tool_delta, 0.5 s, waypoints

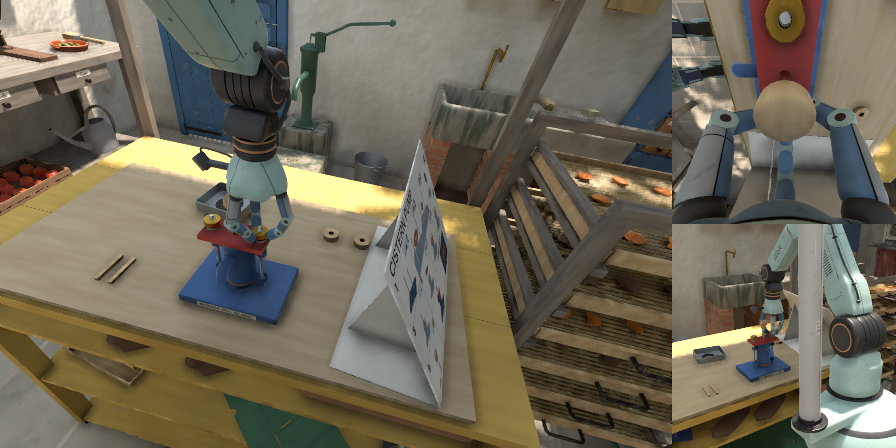R -92 367 412, 0 100 0, 68 1 73, 22, tips 0 -18 145, 18 7 146, -15 12 145. Base. Camera 547, 7 63 77, 99 -11 0

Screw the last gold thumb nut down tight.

R501500500500500527485t500522487i467489479m526478480 B500500500
